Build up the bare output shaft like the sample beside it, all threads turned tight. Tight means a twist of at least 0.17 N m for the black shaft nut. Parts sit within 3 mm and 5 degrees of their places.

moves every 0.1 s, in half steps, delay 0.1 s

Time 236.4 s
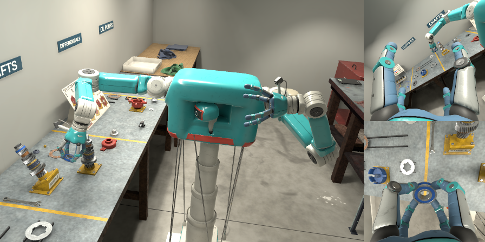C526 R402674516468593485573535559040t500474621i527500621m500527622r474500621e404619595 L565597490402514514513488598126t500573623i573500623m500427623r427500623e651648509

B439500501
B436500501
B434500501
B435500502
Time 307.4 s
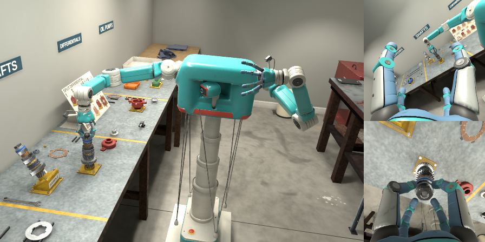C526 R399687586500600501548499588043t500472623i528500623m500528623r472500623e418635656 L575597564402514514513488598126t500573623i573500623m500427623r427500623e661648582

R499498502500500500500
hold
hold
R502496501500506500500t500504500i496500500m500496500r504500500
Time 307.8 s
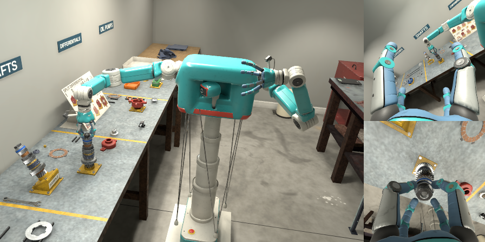C526 R399687586500600501547499588043t500472623i528500623m500528623r472500623e418635656 L575597564402514514513488598126t500573623i573500623m500427623r427500623e661648582

R502496501500516500500t500510500i490500500m500490500r505500500
R500496500500534500500i495500500m500490500r505500500
R499498502500556500500t500505500i495500500m500495500r505500500
R501498503500582500500t500499500i499500500m500500499r505500500e500496506
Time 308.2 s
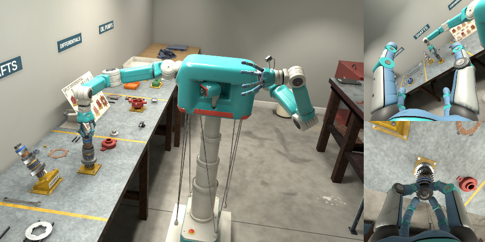C526 R399687586500600501563499577030t500479623i522500623m500522624r476500623e418635656 L575597564402514514513488598126t500573623i573500623m500427623r427500623e661648582

R501498503500600500500m500500499r505500500
R499498502500608500500t500509496i489500495m500487495r510500495
R499498502500610500500t500518492i479500489m500477489r519500489
R501498503503610499500t500518492i479500489m500477489
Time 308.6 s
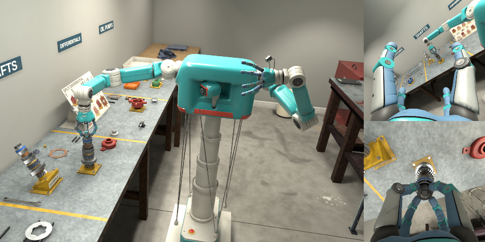C526 R399687586500600500599500513029t500479623i521500623m500521623r481500623e418635656 L575597564402514514513488598126t500573623i573500623m500427623r427500623e661648582

R501496503503610499500m500479490r516500491
R501496503500610500500i481500491
R501496503500610500500r517500491
R502496501500610500500i481500490m500479490
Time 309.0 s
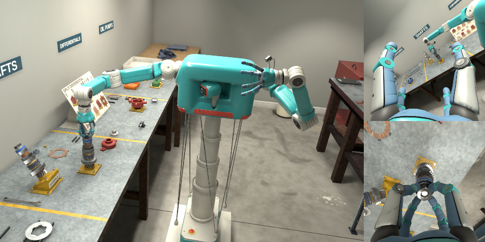C526 R399687586500600500577500436027t500480623i520500622m500521623r481500622e418637656 L575597564402514514513488598126t500573623i573500623m500427623r427500623e661648582

R502496501500610500500
R502496501500610500500t500517491i479499489m500478489r518499490
R502496501501610498500i479499489m500477488r519499490
R502496501501610498500t500519490i477499487m500476487r520499489
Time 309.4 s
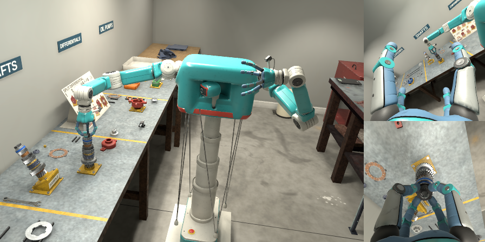C526 R399687586500600500504500400027t500480623i519500622m500520623r481500622e418639656 L575597564402514514513488598126t500573623i573500623m500427623r427500623e661648582

R502496501500610500500t500520489i475499485m500473485r523499487
R500496500500610500500t500521488i474499484m500472484r524499486
R500496500500610500500i474499484r524499486e501502498
R500496500500610500500i474499484r524499486
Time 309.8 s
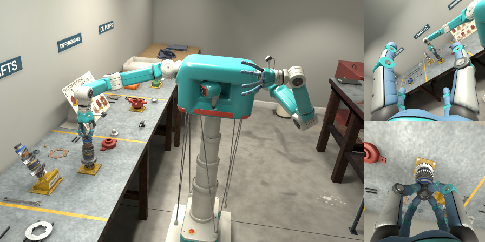C526 R399687586500600500437500423027t500480623i519500622m500520623r481500622e419641655 L575597564402514514513488598126t500573623i573500623m500427623r427500623e661648582

R500496500500610500500i474499484r524499486
R500496500500610500500
R499496502500610500500
R499496502500610500500
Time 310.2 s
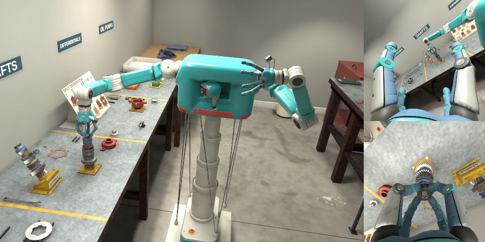C526 R399687586500600500400500495027t500480623i519500622m500520623r481500622e419642655 L575597564402514514513488598126t500573623i573500623m500427623r427500623e661648582

R499498502501610498500
R499498502501610498500i474499484r524499486
R499496502502610501500i474499484r524499486
R499496502502610501500i474499484r524499486
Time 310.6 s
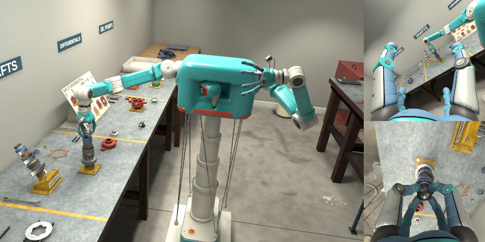C526 R399687586500600500436500577027t500480623i519500622m500520623r481500622e420645654 L575597564402514514513488598126t500573623i573500623m500427623r427500623e661648582

R499498502500602500500i474499484r524499486e503508499
R498498504500564500500i474499484m499472484r524499486
Ri474498484m499472484r524498486
R499496502500504500500i474498484m499473484r524498486
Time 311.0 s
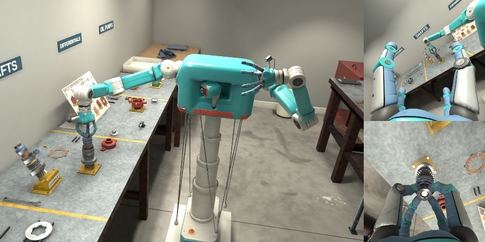C526 R399687586500600500490500600027t500480623i519500622m500520623r481500622e421647654 L575597564402514514513488598126t500573623i573500623m500427623r427500623e661648582

Rt500521488i474498484m499472484r524498486
Ri474498484m499472484r524498486
Rt500516492i480499490m499478490r518499491
R498496504500496500500t500506497i493499497m500492497r507499497
R498496504500488500500t500499500i501500500m500501500r499500500
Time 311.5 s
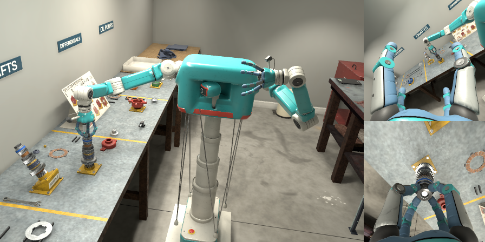C526 R399687586500600500491500600027t500480623i519500622m500520623r481500622e421647653 L575597564402514514513488598126t500573623i573500623m500427623r427500623e661648582

R499498502500466500500t500498500i502500500m500502500r498500500
R499498502500442500500t500497500i503500500m500503500r497500500
R501498503498418499500t500497500i504500500m500503500r496500500
R501498503498400499500t500495500i506500500m500505500r494500500
